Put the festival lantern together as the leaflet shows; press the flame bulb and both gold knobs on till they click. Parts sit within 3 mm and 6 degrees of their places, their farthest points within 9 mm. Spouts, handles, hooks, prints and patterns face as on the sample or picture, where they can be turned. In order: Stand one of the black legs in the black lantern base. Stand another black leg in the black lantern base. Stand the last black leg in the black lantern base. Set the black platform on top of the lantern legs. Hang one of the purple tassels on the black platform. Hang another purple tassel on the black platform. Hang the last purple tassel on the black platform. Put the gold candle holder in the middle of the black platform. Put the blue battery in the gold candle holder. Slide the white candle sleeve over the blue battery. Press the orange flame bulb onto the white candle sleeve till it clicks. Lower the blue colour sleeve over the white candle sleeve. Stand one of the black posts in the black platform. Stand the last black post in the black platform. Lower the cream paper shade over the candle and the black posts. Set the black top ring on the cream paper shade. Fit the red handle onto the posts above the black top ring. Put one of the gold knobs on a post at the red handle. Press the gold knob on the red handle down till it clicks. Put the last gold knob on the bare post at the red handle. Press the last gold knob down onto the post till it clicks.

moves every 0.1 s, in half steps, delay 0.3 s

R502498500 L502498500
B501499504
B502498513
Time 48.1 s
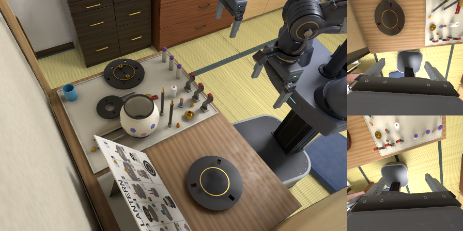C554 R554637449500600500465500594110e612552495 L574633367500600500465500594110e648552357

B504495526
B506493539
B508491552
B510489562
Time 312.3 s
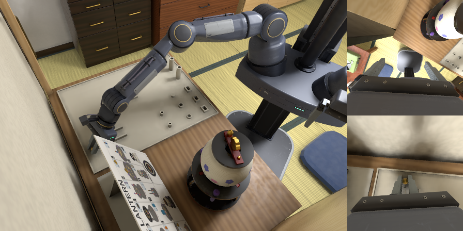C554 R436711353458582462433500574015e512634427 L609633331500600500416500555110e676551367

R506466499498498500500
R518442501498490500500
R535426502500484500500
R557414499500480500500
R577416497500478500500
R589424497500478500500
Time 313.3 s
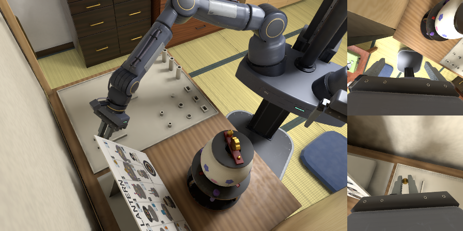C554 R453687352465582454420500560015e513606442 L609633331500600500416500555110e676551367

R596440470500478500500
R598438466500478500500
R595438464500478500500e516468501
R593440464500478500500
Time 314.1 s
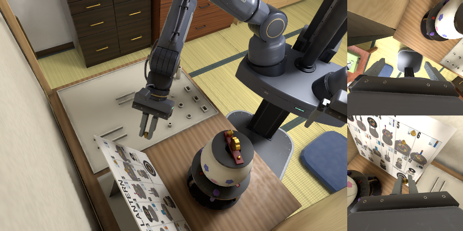C554 R490663342480582446406500534015e520588445 L609633331500600500416500555110e675552367

R593440462500478500500e513486480
R593442462500478500500e512490476
R593444462500480500500e514490471
R595446460500480500500
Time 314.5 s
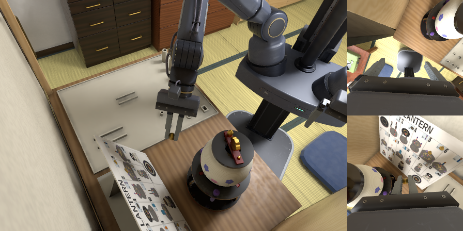C554 R511649333491582443401500516015e525582441 L609633331500600500416500555110e676552367

R597450460500478500500
R599462459500478500500
R597474460500478500500
R580496469500480500500
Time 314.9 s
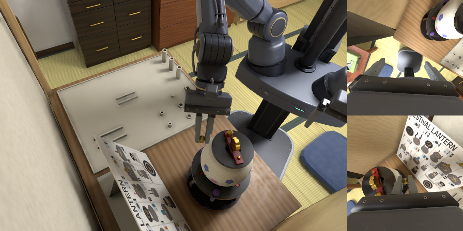C554 R529638325498582443400500503015e528580437 L609633331500600500416500555110e676552367

R553516479498482500500e493522469
R529522489498488498500
R510516498500494498500
R502508502
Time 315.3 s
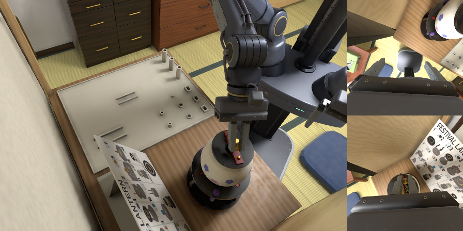C554 R549634317508582444401500486015e530580426 L609633331500600500416500555110e676552367

hold
hold
hold
hold
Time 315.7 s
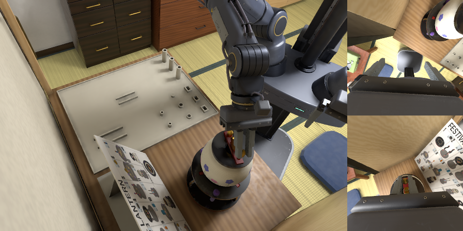C554 R551637316511582444402500481015e529582425 L609633331500600500416500555110e676552367

hold
R500498502
hold
R501500504
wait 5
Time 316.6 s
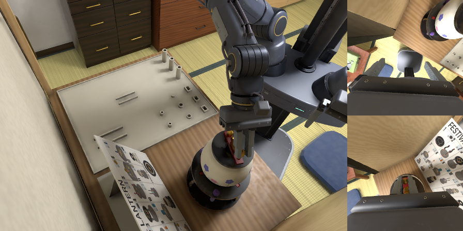C554 R551637316511582444402500481015e529582426 L609633331500600500416500555110e676552367

R500504502
R500510502
R500512502
R502512502498500502500
R502510502
R502508502
hold
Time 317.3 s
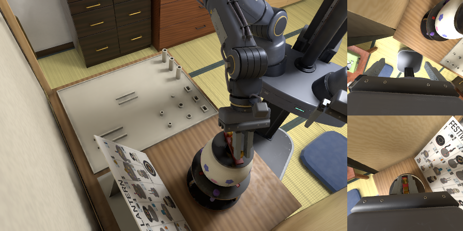C554 R551640316511582444402500481015e529583426 L609633331500600500416500555110e676552367

hold
hold
R502504502
R504510501500500500510
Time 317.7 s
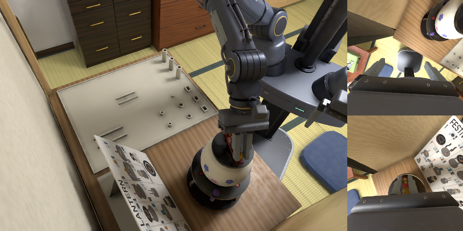C554 R551641316510582443402499481015e529583425 L609633331500600500416500555110e676552367

R504508501500500500509
R502504502
hold
hold
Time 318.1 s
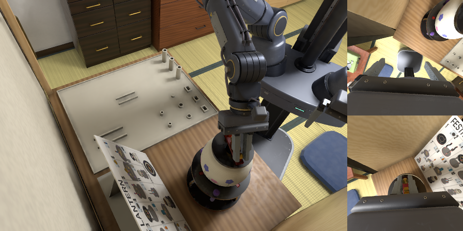C554 R551642316510582443402499481015e528583425 L609633331500600500416500555110e676552367

hold
R502494502
R500482502
R500470502502500500500
R502468502506500501500
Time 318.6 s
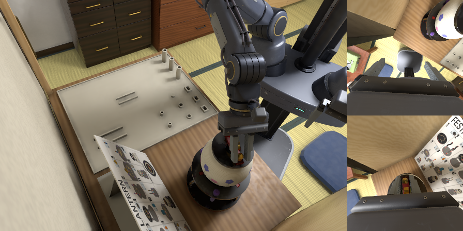C554 R551643316510582443402499481024e528583425 L609633331500600500416500555110e676552367

R502476502512500502500
R501488504523500504500
R501496506532500507500
R501500506536500506500
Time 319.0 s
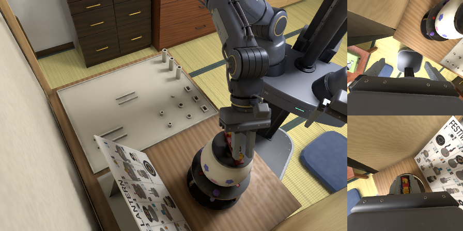C554 R551638316510584446402500481024e530582424 L609633331500600500416500555110e676552367

R501500506536500506500
R501502506536500506500
R501500506536500508500
R501500506534500507500
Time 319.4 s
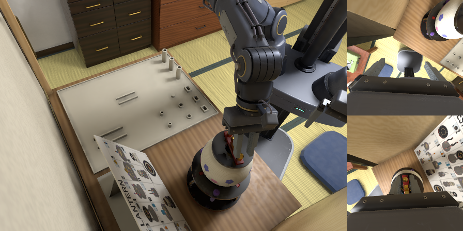C554 R551637317507593463402500481024e534582416 L609633331500600500416500555110e676552367

R501500506529500505500
R501498506521500505500
R501498506515500504500
hold
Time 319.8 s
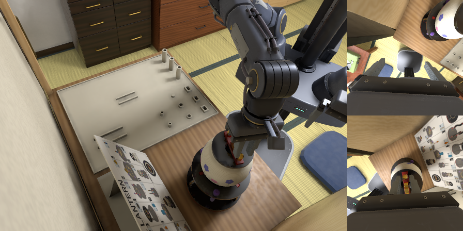C554 R551637318502600491402500481024e544586400 L609633330500600500416500555110e676552367

hold
hold
R502498502500500500476
hold
